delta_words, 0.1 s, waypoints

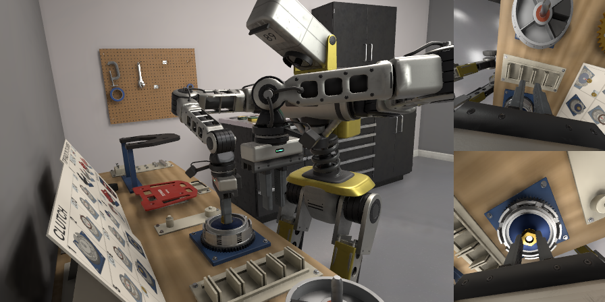R -24 345 738, 0 100 0, -21 0 98, 26. L 77 226 536, 0 100 0, -89 0 -46, 18. Base. Camera 416, -1 22 98, 100 7 0

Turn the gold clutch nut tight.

R right 1 cw 39 close 26 L right 1 tipaway 0 B500500500
